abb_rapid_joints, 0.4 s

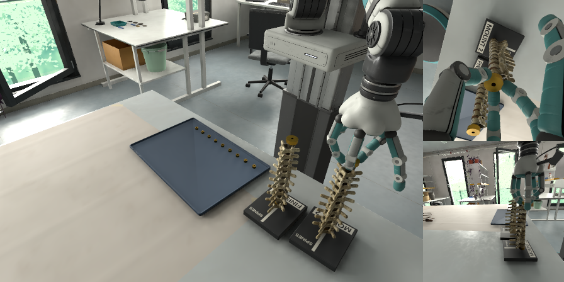R joints -50 48 68 0 63 68, 487 519 256, 0 0 -100, 95 -31 0, 21, tips 0 -18 146, 89 -29 145, 11 15 146, -11 16 146, -95 -31 143. Torso joints 887. Base. Camera 974 721 626, -45 -68 -59, -83 56 -2
MoveAbsJ [-50.4,48.4,68.5,0.2,63.0,68.5], vmax, fine, tool0;
g_MoveTo 21.2;
Set_thumb [0.0,-18.0,145.6];
Set_index [88.8,-28.7,145.0];
Set_middle [11.5,15.0,145.7];
Set_ring [-10.6,15.6,146.0];
Set_little [-95.1,-30.8,143.1];
Set_torso [886.7];
Set_base [0.0,0.0,0.0];

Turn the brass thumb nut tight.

MoveAbsJ [-50.4,48.5,68.4,0.2,63.0,116.4], vmax, fine, tool0;
g_MoveTo 6.1;
Set_thumb [0.0,-6.0,138.6];
Set_index [88.8,-28.7,144.9];
Set_middle [3.2,6.8,139.7];
Set_ring [-4.1,5.5,140.0];
Set_little [-100.3,-32.7,139.5];
